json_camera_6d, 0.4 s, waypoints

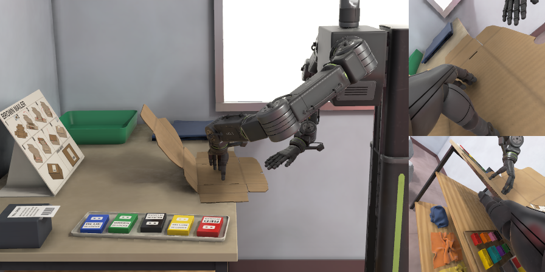R 296 144 2176, -23 97 0, -69 -16 -70, 24, tips 47 87 62, 22 121 81, 4 127 88, -15 122 82, -34 103 71. L 61 123 1974, 2 96 27, 2 27 -96, 81, tips 12 10 103, 18 -89 104, 6 -91 104, -11 -90 102, -24 -88 86. Base. Camera 1425, -2 -97 -25
{"right": {"position": [0.296, 0.144, 2.176], "rotation": [0.684, 0.167, -0.710, -0.690, -0.164, -0.704], "gripper": 0.024, "thumb": [0.047, 0.087, 0.062], "index": [0.022, 0.121, 0.081], "middle": [0.004, 0.127, 0.088], "ring": [-0.015, 0.122, 0.082], "little": [-0.034, 0.103, 0.071]}, "left": {"position": [0.061, 0.123, 1.974], "rotation": [1.000, -0.023, 0.013, 0.019, 0.272, -0.962], "gripper": 0.081, "thumb": [0.012, 0.010, 0.103], "index": [0.018, -0.089, 0.104], "middle": [0.006, -0.091, 0.104], "ring": [-0.011, -0.090, 0.102], "little": [-0.024, -0.088, 0.086]}, "base": [0.000, 0.000, 0.000]}

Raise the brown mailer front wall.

{"right": {"position": [0.265, 0.170, 2.124], "rotation": [0.694, 0.163, -0.702, -0.676, -0.187, -0.712], "gripper": 0.024, "thumb": [0.048, 0.087, 0.063], "index": [0.022, 0.121, 0.081], "middle": [0.003, 0.129, 0.085], "ring": [-0.015, 0.121, 0.082], "little": [-0.034, 0.103, 0.072]}, "left": {"position": [0.058, 0.136, 1.975], "rotation": [0.999, -0.027, 0.045, 0.051, 0.256, -0.965], "gripper": 0.081, "thumb": [0.012, 0.010, 0.103], "index": [0.018, -0.090, 0.105], "middle": [0.004, -0.089, 0.106], "ring": [-0.012, -0.090, 0.102], "little": [-0.024, -0.088, 0.086]}, "base": [0.000, 0.000, 0.000]}
